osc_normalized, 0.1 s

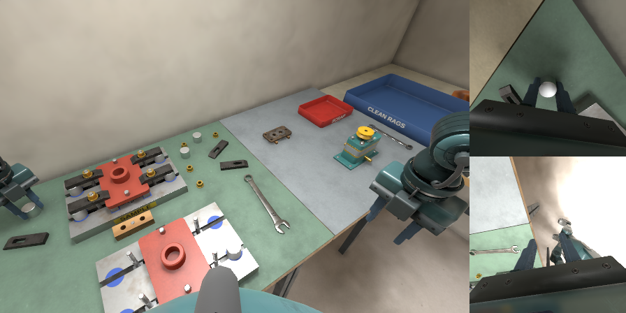R 320 -304 1013, 0 0 -100, -85 -52 0, 45. L 490 524 881, 0 -1 -100, 86 -51 1, 31. Base. Camera 112 -4 1407, 72 -4 -69, -5 -100 0

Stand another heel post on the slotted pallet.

[0.000, 0.000, 0.000, 0.000, 0.000, 0.000, 0.17, -0.001, 0.000, 0.062, 0.000, 0.000, 0.000, 0.66, 0.000, 0.000, 0.000]
